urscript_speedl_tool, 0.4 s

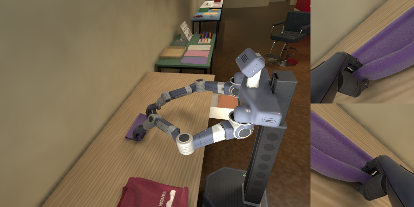R -118 960 1307, -10 99 3, -95 -11 30, 9, tips 17 38 122, 21 62 125, 4 62 125, -13 58 122, -28 60 109. L -193 960 1069, -10 99 3, 95 10 -30, 12, tips 17 -37 122, 21 -63 124, 4 -64 124, -12 -61 122, -28 -62 109. Base. Camera 1801, -5 54 84, 100 9 0

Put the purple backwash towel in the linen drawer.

speedl(in_tool([0.000, 0.014, -0.050, -0.08, -0.01, -0.01]), a=5) # right
rq_move(255) # right
set_thumb([0.000, 0.000, 0.000]) # right
set_index([0.001, -0.005, -0.002]) # right
set_middle([0.000, 0.000, 0.000]) # right
set_ring([0.000, 0.000, 0.000]) # right
set_little([0.000, -0.004, 0.000]) # right
speedl(in_tool([0.000, -0.012, -0.050, 0.09, 0.01, -0.02]), a=5) # left
rq_move(255) # left
set_thumb([0.000, 0.000, 0.000]) # left
set_index([-0.002, 0.003, 0.000]) # left
set_middle([0.000, 0.003, 0.001]) # left
set_ring([0.000, 0.004, 0.000]) # left
set_little([0.000, 0.002, 0.000]) # left
set_base([0.000, 0.000, 0.000])
